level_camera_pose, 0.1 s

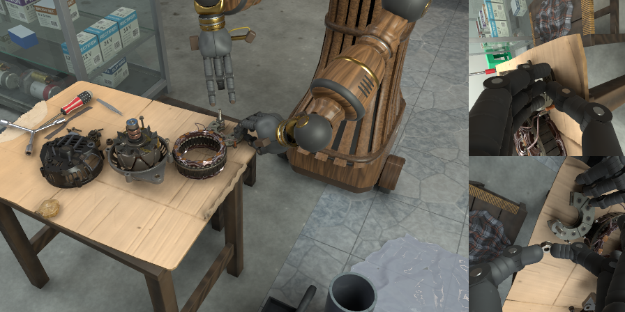R -44 638 948, 10 98 -19, 5 -19 -98, 6, tips 0 -13 128, 23 84 142, 0 11 131, -23 84 142. L 18 717 853, -55 54 64, 34 84 -42, 0, tips 0 7 144, 23 -5 146, 0 -7 147, -23 -8 147. Camera 1242, -1 68 74, 100 2 0
R489660487510598481505481402006t500500500i500500500m500500500r500500500 L504679463445554564534584458000t500500500i500500500m500500500r500500500

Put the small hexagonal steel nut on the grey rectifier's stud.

R489660486510598482463487408000t500503498m500495497r500498501 L505679463445554564535584458000t500499500m500504499r500503498
